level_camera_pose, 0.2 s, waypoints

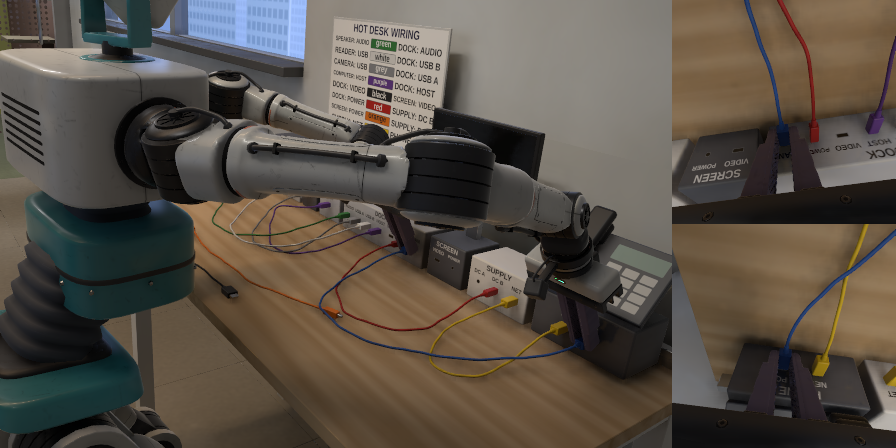R 422 473 856, 41 87 28, -57 0 82, 15. L 181 474 1206, 40 87 28, -57 -1 82, 15. Base. Camera 1284, 2 34 94, 100 -6 0
R606618464541587528443500582015 L545618551540587528443499582015 B500500500

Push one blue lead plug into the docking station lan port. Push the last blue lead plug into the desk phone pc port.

R609618466543585530443500582000 L548618554543585529443500582000
